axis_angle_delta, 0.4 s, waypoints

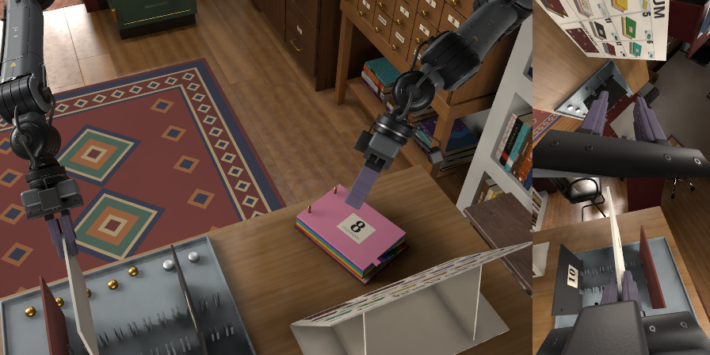R 677 -415 261, 72 25 -65, 34 -94 1, 9. L 634 105 330, 52 -48 -71, 71 -21 67, 40. Base. Camera 1271 -58 1081, -68 1 -73, 3 100 -2

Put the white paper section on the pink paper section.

right position: -1.7 6.9 5.8; rotation: -0.67 -0.31 0.68 12.4; gripper: 0.0
left position: 0.0 0.0 0.0
base: 0.0 0.0 0.0
